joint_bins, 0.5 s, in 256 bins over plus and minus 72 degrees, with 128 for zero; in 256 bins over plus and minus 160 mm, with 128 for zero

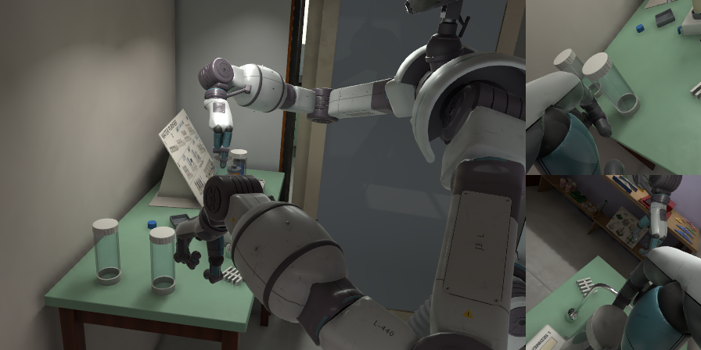R joints 82 49 -54 103 107 -86 -56, 625 -163 260, -1 0 -100, -27 96 1, 33, tips 20 22 153, 23 94 155, 9 56 79. L joints 36 60 -24 129 55 -67 15, 562 251 134, 0 0 -100, -85 53 0, 18, tips 24 -31 133, 25 -86 136, 9 -54 93. Torso joints 497. Base. Camera 315 1028 663, 15 -93 -34, -98 -18 6

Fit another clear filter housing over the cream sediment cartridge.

127 120 123 118 130 112 97 38 128 128 128 128 128 128 128 128 128 128 128 128 128 128 128 128 39 128 128 128 128 128 128 128 128 128 128 128 128 128
